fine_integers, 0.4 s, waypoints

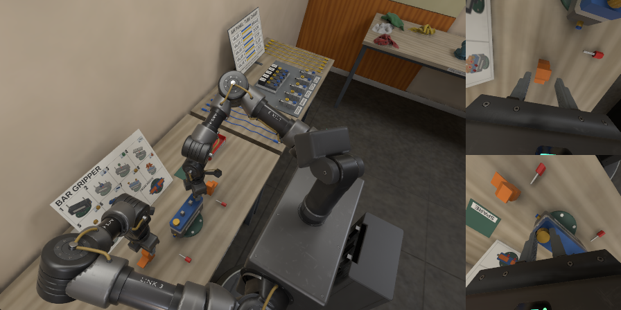R 450 -81 934, 0 0 -100, -83 56 0, 25. L 485 183 898, 0 0 -100, -100 -5 0, 49. Base. Camera 103 384 1886, 26 -59 -76, -86 -50 9
44975,-8129,93419,14745,-27713,20,2479,48459,18295,89841,22700,-21656,37,4854,0,0,0

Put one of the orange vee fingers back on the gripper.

44948,-8141,93460,68,-31386,0,2031,48441,18263,89876,22650,-21724,36,4854,2,-2,1
